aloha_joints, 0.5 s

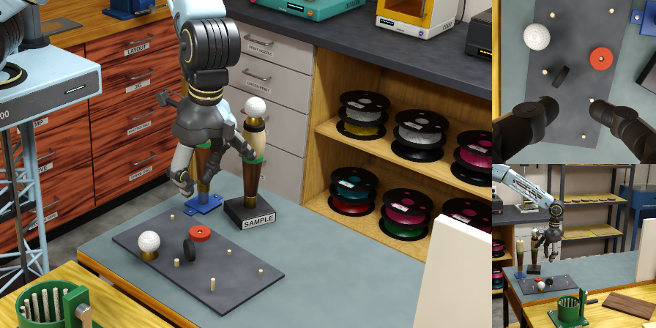R joints -34 41 -51 97 33 67 -120, 714 -4 1060, -11 2 -99, -5 100 3, 29, tips 0 -27 176, 30 122 159, 0 25 178, -30 125 157. Torso joints 533. Base. Camera 1508 -875 1760, -54 69 -49, 77 63 4
[-0.590, 0.709, -0.882, 1.684, 0.584, 1.161, -2.102, 0.19, 0.000, -0.027, 0.176, 0.030, 0.122, 0.159, 0.000, 0.025, 0.178, -0.030, 0.125, 0.157, 0.533, 0.000, 0.000, 0.000]

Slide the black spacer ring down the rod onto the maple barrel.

[-0.521, 0.837, -0.754, 1.523, 0.383, 1.284, -2.514, 0.38, 0.000, -0.042, 0.176, 0.030, 0.126, 0.156, 0.000, 0.039, 0.178, -0.030, 0.125, 0.156, 0.534, 0.000, 0.000, 0.000]
